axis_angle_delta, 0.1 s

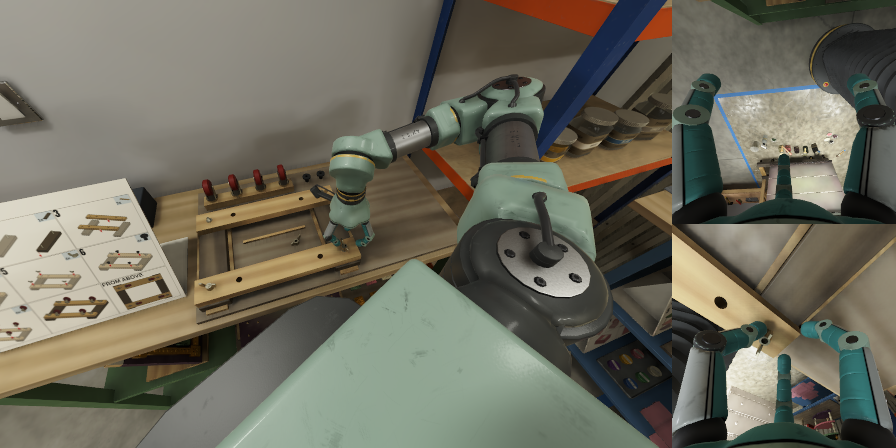R 323 -317 83, 0 0 -100, -22 -97 0, 46, tips 0 -31 146, 27 15 146, -26 16 146. L 346 395 282, 0 0 -100, 0 -100 0, 142, tips 0 82 147, 71 -41 147, -71 -41 147. Base. Head -42 52. Camera 79 -51 598, 45 -42 -79, -68 -74 0

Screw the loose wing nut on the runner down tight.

right position: -0.5 -2.7 0.0; rotation: -0.02 0.03 1.00 1.0; gripper: 4.6; thumb: 0.0 0.0 0.0; index: 0.1 0.0 0.0; middle: 0.0 0.0 0.0
left position: 0.1 0.0 0.0
base: 0.0 0.0 0.0
